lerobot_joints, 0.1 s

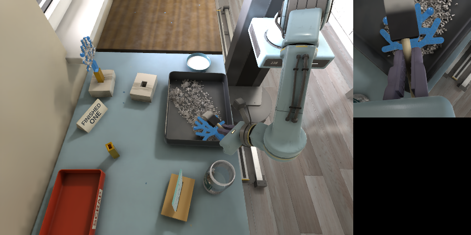R joints 31 64 21 63 -94 109 -77, 576 -342 64, -52 -52 -68, -71 70 1, 9. Torso joints 485. Base. Camera 865 -497 614, -51 0 -86, -2 100 1
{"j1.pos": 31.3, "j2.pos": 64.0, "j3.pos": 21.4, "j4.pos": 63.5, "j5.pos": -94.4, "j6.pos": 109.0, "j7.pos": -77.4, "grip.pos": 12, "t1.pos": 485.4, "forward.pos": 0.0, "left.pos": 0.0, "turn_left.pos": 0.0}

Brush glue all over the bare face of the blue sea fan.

{"j1.pos": 27.4, "j2.pos": 66.1, "j3.pos": 16.1, "j4.pos": 60.6, "j5.pos": -96.9, "j6.pos": 113.5, "j7.pos": -80.8, "grip.pos": 0, "t1.pos": 485.2, "forward.pos": 0.0, "left.pos": 0.0, "turn_left.pos": 0.0}
